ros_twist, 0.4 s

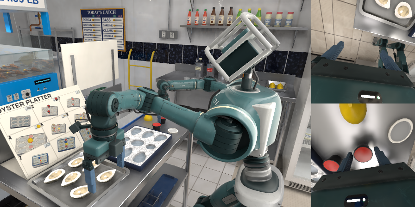R 492 -242 31, -1 0 -100, -1 -100 0, 64. L 307 482 183, 0 0 -100, 0 -100 0, 110. Base. Camera -37 861 576, 43 -83 -34, -88 -47 2

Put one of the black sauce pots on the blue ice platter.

right_twist: {linear: {x: 0.000, y: 0.000, z: -0.001}, angular: {x: 0.00, y: 0.00, z: 0.00}}
right_gripper: {position: 0.046}
left_twist: {linear: {x: 0.000, y: 0.000, z: 0.000}, angular: {x: 0.00, y: 0.00, z: 0.00}}
left_gripper: {position: 0.110}
cmd_vel: {linear: {x: 0.000, y: 0.000}, angular: {z: 0.000}}
